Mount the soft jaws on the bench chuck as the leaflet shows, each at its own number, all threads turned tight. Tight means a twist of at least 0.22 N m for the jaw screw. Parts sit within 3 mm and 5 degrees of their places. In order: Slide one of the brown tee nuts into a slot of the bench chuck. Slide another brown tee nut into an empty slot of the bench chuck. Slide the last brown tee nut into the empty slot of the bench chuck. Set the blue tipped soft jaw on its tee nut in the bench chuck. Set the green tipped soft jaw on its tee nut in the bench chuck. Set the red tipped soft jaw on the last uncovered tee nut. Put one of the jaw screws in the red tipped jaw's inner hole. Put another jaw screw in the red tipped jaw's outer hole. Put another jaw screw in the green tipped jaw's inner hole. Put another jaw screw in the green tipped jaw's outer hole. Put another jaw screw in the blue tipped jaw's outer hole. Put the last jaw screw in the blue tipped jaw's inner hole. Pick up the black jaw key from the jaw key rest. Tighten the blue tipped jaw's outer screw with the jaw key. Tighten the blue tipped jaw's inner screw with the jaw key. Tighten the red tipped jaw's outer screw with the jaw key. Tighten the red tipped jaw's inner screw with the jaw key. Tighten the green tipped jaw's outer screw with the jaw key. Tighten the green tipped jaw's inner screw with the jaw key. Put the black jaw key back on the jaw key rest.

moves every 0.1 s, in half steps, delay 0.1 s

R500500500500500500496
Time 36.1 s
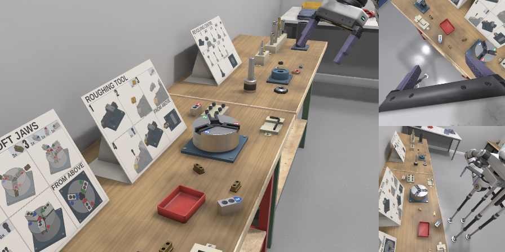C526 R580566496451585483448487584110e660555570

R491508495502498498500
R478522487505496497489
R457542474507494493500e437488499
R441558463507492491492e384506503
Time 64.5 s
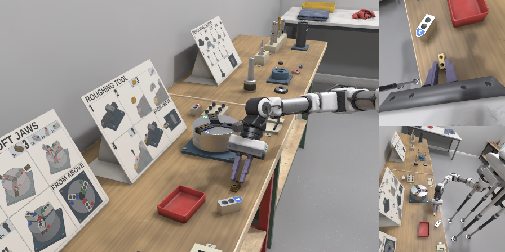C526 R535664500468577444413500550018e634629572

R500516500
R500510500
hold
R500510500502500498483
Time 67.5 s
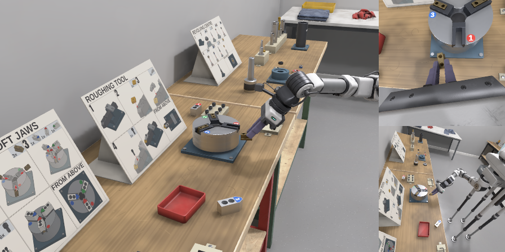C526 R551647547440578516524498597014e664619576

R506498543501528510500
R482504530
R480504513
hold
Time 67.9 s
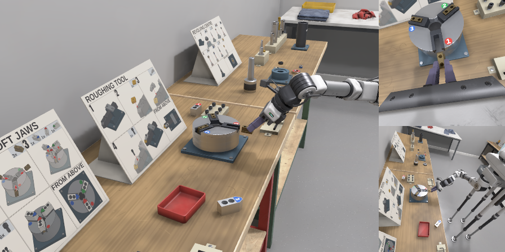C526 R551647555439575526540500592014e668623574

R500500500
hold
hold
R496500499
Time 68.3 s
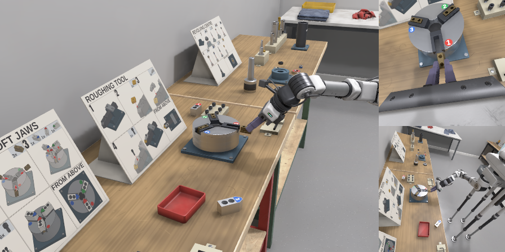C526 R551647555439575526540500592014e668623574

R494498499
R492498501
R494500501
R494500501
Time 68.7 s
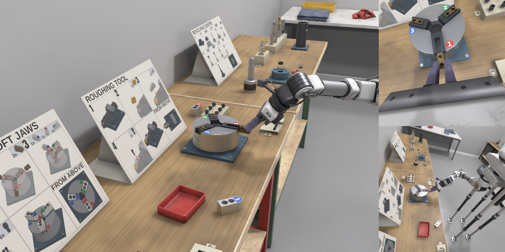C526 R549647555439575526540500592014e666623574

R496500501
R498502502
R498504502
R495504503
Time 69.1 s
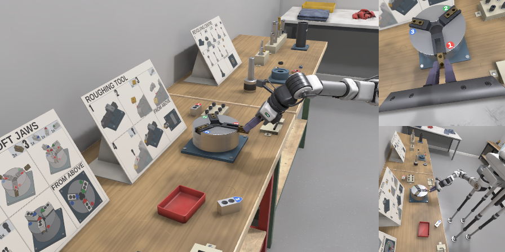C526 R548647555439575526540500592014e666623574

R493502505
R491502505
R496502501
hold
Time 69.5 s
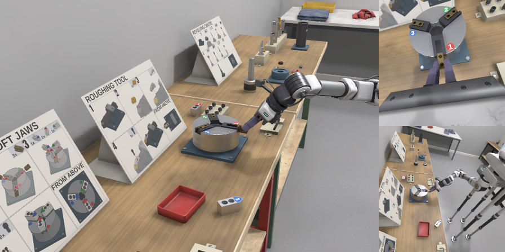C526 R547647556439574526540500592014e665623574

hold
R492502503
R485500508
R483500508
R485502508
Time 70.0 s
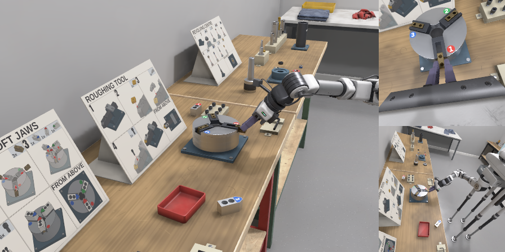C526 R546647557439575526540500592014e663622575

R489502506
hold
R493502503
hold
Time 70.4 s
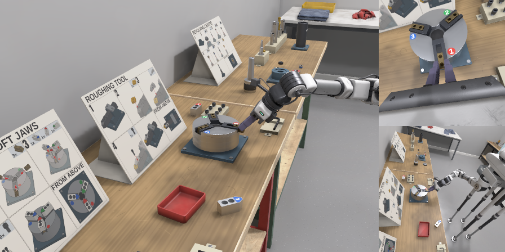C526 R545647557439575526539500592014e662622575

R496502501500500502510
hold
hold
hold
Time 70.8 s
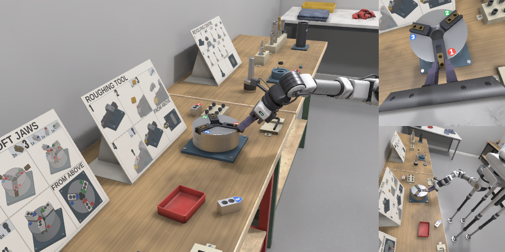C526 R544647557439575526539500592023e662622575

R502502500
R515498496
R526490488
R523488483
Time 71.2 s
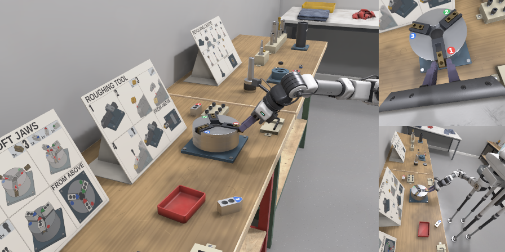C526 R546647557439575526540500592024e663622575

R512492484
R501498482
R491500480
R486500488
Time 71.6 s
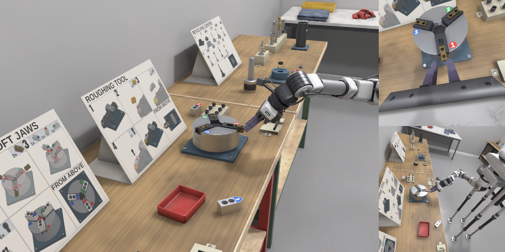C526 R548645553439575526540501592024e664622575

R482500501
R478500509
R476500511
R476500511
